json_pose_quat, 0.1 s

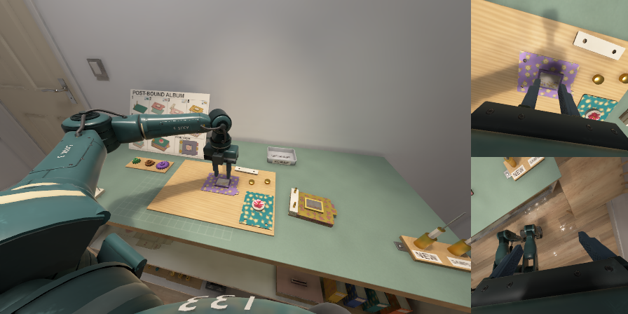R 304 -372 251, 0 0 -100, 0 -100 0, 110. L 466 298 56, 0 0 -100, 28 -96 0, 36. Base. Head 29 36. Camera 106 43 453, 71 39 -59, 49 -87 0
{"right": {"position": [0.304, -0.372, 0.251], "rotation": [0.000, -1.000, 0.000, 0.000], "gripper": 0.110}, "left": {"position": [0.466, 0.298, 0.056], "rotation": [0.002, -0.990, -0.144, 0.002], "gripper": 0.036}, "base": [0.000, 0.000, 0.000], "head": [0.507, 0.629]}

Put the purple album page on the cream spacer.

{"left": {"position": [0.464, 0.298, 0.042], "rotation": [0.002, -0.990, -0.144, 0.001], "gripper": 0.072}}
